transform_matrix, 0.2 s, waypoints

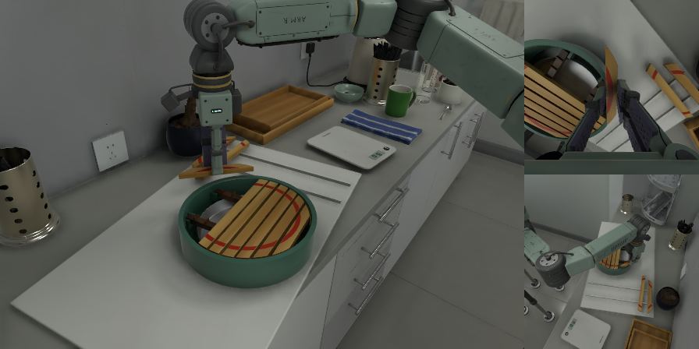R 756 32 105, 0 0 -100, 67 -74 0, 17. Base. Camera 402 524 467, 39 -74 -54, -88 -48 2
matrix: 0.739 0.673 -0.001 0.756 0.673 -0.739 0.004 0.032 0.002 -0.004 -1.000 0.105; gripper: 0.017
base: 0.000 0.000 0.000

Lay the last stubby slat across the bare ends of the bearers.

matrix: 0.120 0.993 -0.001 0.745 0.993 -0.120 -0.001 0.079 -0.001 -0.001 -1.000 0.106; gripper: 0.009
